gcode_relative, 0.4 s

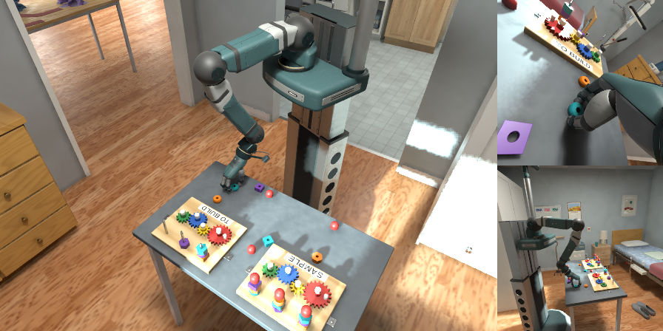R 352 17 16, 0 0 -100, 100 1 0, 27, tips 15 23 125, 21 65 125, 4 65 125. Base. Camera 852 863 1020, -42 -61 -67, -82 57 -2

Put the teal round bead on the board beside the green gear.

G91 G1 X6.4 Y1.3 Z17.9 A0.0 B0.0 C0.0 S11.5
M100 (thumb) 0.3 2.2 -1.0
M100 (index) -0.7 -2.9 -0.2
M100 (middle) -0.4 -2.5 -0.6
